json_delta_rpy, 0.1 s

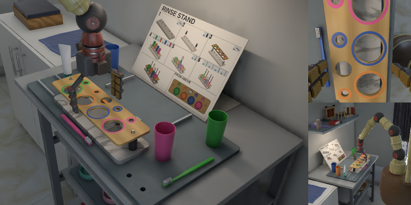R 417 -412 918, 0 0 -100, -94 35 0, 132. Base. Camera -259 -968 1519, 73 39 -56, 49 -87 5

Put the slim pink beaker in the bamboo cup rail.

{"arm": {"position": {"x": -0.8, "y": -10.0, "z": 8.0}, "rotation": {"roll": -0.4, "pitch": -0.4, "yaw": -0.5}, "grip": 0.70}}
